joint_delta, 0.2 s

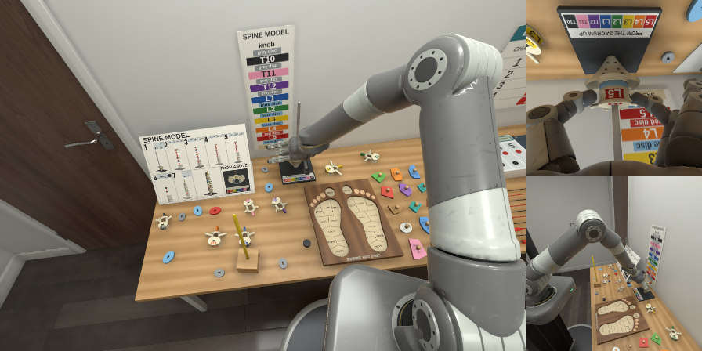R joints -12 50 27 104 -121 22 19, 655 369 113, 52 28 -81, -36 93 9, 57, tips 0 -41 164, 30 116 164, 0 39 167, -30 117 163. Torso joints 789. Base. Camera -63 246 858, 59 24 -77, 28 -96 -8

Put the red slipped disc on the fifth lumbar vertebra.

R500500500499501500499499t500500500i500507494m500500500r500507494 B500500500
